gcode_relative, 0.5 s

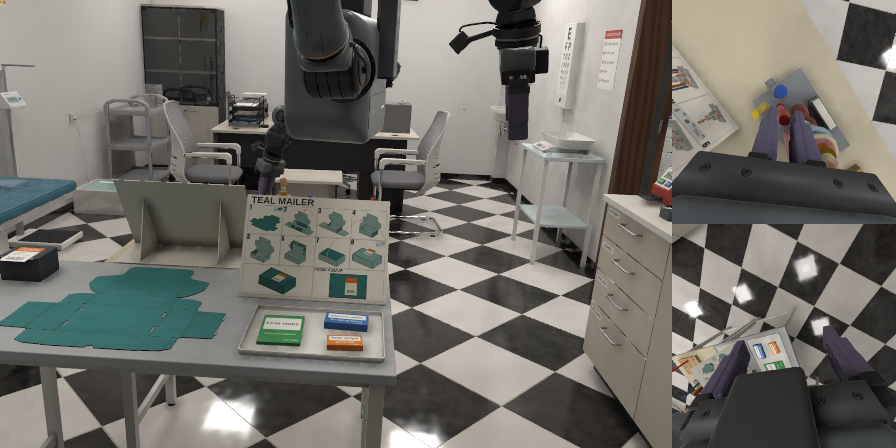R 374 -359 581, 12 19 -97, 2 -98 -19, 94. L -400 589 190, -28 19 -94, 57 82 -1, 18. Base. Camera 306 -1358 681, -21 94 -28, 97 23 4

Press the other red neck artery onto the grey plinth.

T2 G91 G1 X84.6 Y-23.0 Z61.4 A0.0 B-0.8 C10.0 S18.2
